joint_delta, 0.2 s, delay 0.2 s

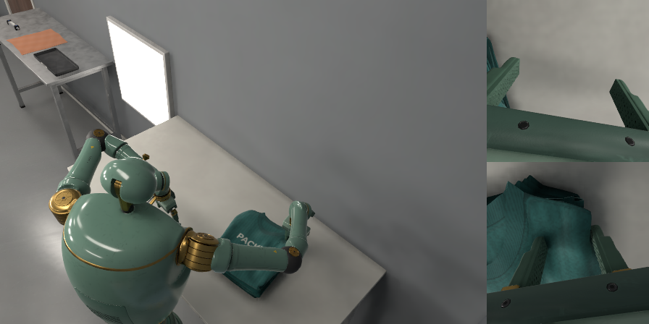R joints 54 60 -59 73 101 -94 -125, 479 -483 86, 1 0 -100, -30 -95 0, 53. L joints 103 21 -107 126 106 -86 104, 331 41 209, 10 -5 -99, 47 88 0, 109. Torso joints 384. Base. Camera -574 -545 1496, 70 21 -68, 33 -94 5

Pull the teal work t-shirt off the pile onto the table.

R503493497506497496514484 B500500500
